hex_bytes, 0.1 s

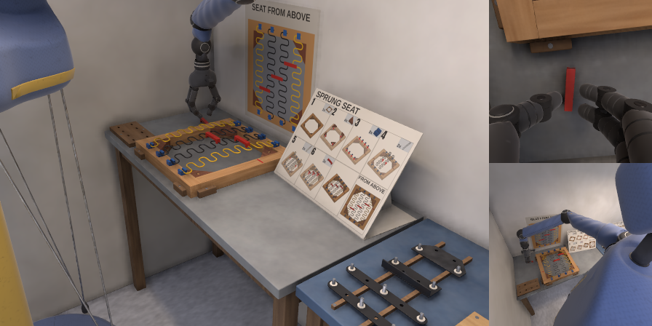R -163 639 1743, 0 100 1, -90 0 -43, 22, tips 0 -23 177, 15 21 178, -15 22 178. Base. Camera 696, 0 45 89, 100 0 0

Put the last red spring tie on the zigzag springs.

80A7FF8437FC7FC81DDB8800800800800800800800800800800800800
